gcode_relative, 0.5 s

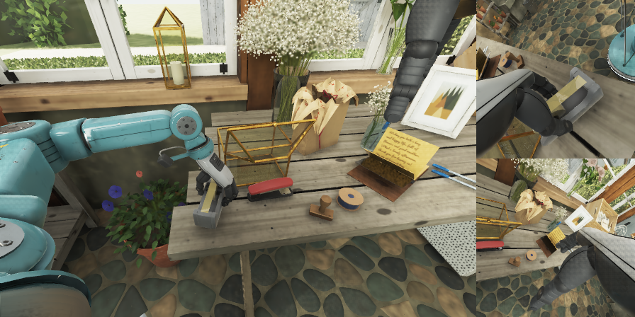R 482 41 1179, 0 0 -100, 100 0 0, 96, tips 15 -12 123, 21 106 124, 4 106 125. L 439 334 835, -9 24 -97, -36 90 26, 54, tips 16 -14 124, 22 -83 126, 5 -82 126. Camera 183 52 1266, 62 47 -62, 60 -80 0

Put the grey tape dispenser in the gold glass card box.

T2 G91 G1 X-24.5 Y46.0 Z85.2 A-0.8 B0.6 C19.3 S38.6
